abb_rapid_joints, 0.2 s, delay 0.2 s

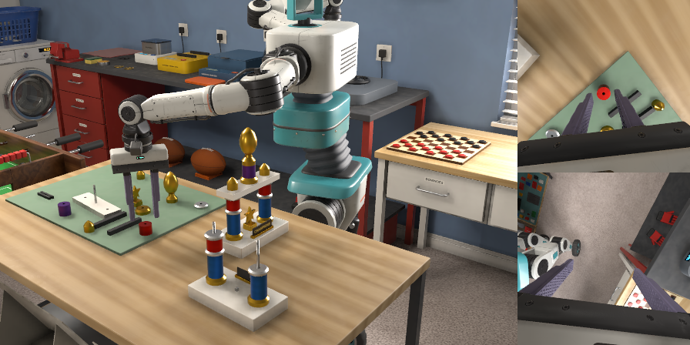R joints 105 6 68 127 66 97 43, 138 -507 1093, 0 0 -100, 0 -100 0, 128. L joints 82 108 -93 101 -90 80 -55, 267 596 922, 1 0 -100, 75 66 0, 46. Torso joints 399. Base. Camera -508 1646 1506, 38 -85 -35, -92 -40 -1
T_ROB_R: MoveAbsJ [104.9,6.0,68.0,127.1,65.8,96.6,42.7], vmax, fine, tool0;
T_ROB_R: g_MoveTo 128.0;
T_ROB_L: MoveAbsJ [82.4,108.0,-92.5,101.5,-89.6,79.6,-55.3], vmax, fine, tool0;
T_ROB_L: g_MoveTo 46.1;
Set_torso [398.8];
Set_base [0.0,0.0,0.0];

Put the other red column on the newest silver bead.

T_ROB_L: MoveAbsJ [82.1,107.8,-93.2,101.3,-89.6,78.6,-55.3], vmax, fine, tool0;
